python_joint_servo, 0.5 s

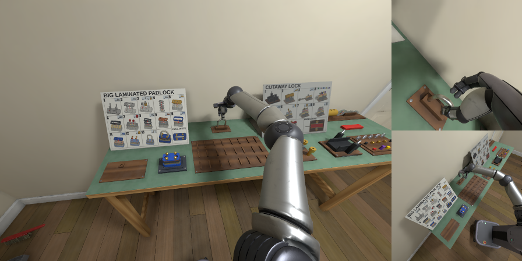R joints 119 59 48 50 -77 -51 14, 591 -517 110, -1 1 -100, 90 -43 -1, 25, tips 13 20 105, 20 58 106, 6 58 105, -8 34 55. Torso joints 710. Base. Head -32 40. Camera 123 -48 543, 65 -41 -64, -53 -85 0
arm.servo_j([2.072, 1.028, 0.843, 0.880, -1.337, -0.894, 0.250])
arm.gripper.move(0.025)
arm.move_thumb(0.013, 0.020, 0.105)
arm.move_index(0.020, 0.058, 0.106)
arm.move_middle(0.006, 0.058, 0.105)
arm.move_ring(-0.008, 0.034, 0.055)
torso.move(0.710)
base.move(0.000, 0.000, 0.000)
head.move(-0.559, 0.697)

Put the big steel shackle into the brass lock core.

arm.servo_j([2.012, 0.990, 0.873, 0.753, -1.265, -0.895, 0.151])
arm.move_ring(-0.008, 0.034, 0.054)
head.move(-0.556, 0.697)
